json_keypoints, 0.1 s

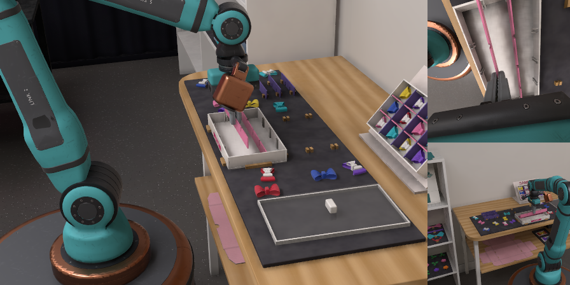R 417 78 74, 2 -4 -100, 91 41 0, 1. Camera 676 -1183 658, -22 87 -45, 97 22 -5
{"arm": {"points": [414.6, 82.4, 194.3, 406.9, 73.5, 74.4, 426.5, 82.2, 74.4]}}

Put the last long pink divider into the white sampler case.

{"arm": {"points": [413.8, 83.9, 189.2, 407.1, 74.4, 69.3, 425.8, 82.7, 69.4]}}
